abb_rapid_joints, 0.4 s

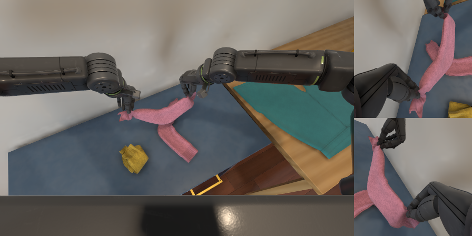R joints 84 39 -103 108 62 -43 31, 496 -39 298, -2 0 -100, 65 76 -1, 0, tips 10 32 105, 14 42 105, 4 43 106, -11 38 102, -23 40 92. L joints 88 51 -104 123 63 -72 66, 428 161 300, -32 11 -94, -93 17 34, 0, tips 12 -33 106, 17 -43 106, 4 -41 106, -11 -39 102, -23 -40 92. Torso joints 797. Base. Head 0 60. Camera 121 0 777, 50 0 -87, 0 -100 0
T_ROB_R: MoveAbsJ [84.2,38.5,-102.6,108.2,62.5,-42.8,31.4], vmax, fine, tool0;
T_ROB_R: g_MoveTo 0.0;
T_ROB_R: Set_thumb [10.0,31.6,105.1];
T_ROB_R: Set_index [14.4,42.0,105.2];
T_ROB_R: Set_middle [3.6,42.5,105.8];
T_ROB_R: Set_ring [-10.8,38.3,102.0];
T_ROB_R: Set_little [-23.5,39.7,91.7];
T_ROB_L: MoveAbsJ [87.9,51.4,-104.4,122.8,62.8,-71.8,65.7], vmax, fine, tool0;
T_ROB_L: g_MoveTo 0.0;
T_ROB_L: Set_thumb [11.6,-33.2,105.8];
T_ROB_L: Set_index [16.6,-42.7,105.6];
T_ROB_L: Set_middle [3.7,-41.0,106.3];
T_ROB_L: Set_ring [-10.5,-38.5,102.4];
T_ROB_L: Set_little [-23.3,-39.7,92.1];
Set_torso [796.8];
Set_base [0.0,0.0,0.0];
Set_head [-0.1,60.1];

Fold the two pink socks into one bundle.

T_ROB_R: MoveAbsJ [81.4,38.5,-99.9,122.4,48.2,-66.8,71.0], vmax, fine, tool0;
T_ROB_R: Set_thumb [14.9,53.4,96.5];
T_ROB_R: Set_index [16.2,30.1,100.1];
T_ROB_R: Set_middle [4.0,36.4,102.6];
T_ROB_R: Set_ring [-10.7,39.1,102.5];
T_ROB_R: Set_little [-23.4,39.6,91.7];
T_ROB_L: MoveAbsJ [89.6,48.4,-105.6,114.2,67.0,-61.9,32.5], vmax, fine, tool0;
T_ROB_L: Set_thumb [14.6,-57.0,96.0];
T_ROB_L: Set_index [16.3,-30.6,101.0];
T_ROB_L: Set_middle [4.1,-34.5,102.8];
T_ROB_L: Set_little [-22.7,-40.4,91.9];
